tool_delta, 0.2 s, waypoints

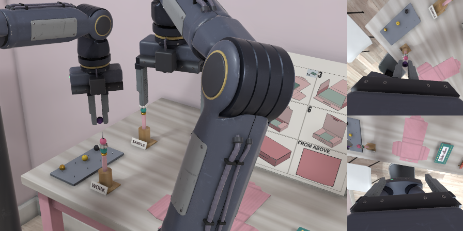R -5 412 884, 0 100 0, 93 0 -36, 110. L -174 534 1069, 0 100 0, 98 0 20, 14. Base. Camera 717, -1 44 90, 100 1 0

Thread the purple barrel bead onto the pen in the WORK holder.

R500500500500500500500 L495503504500500500497 B500500500
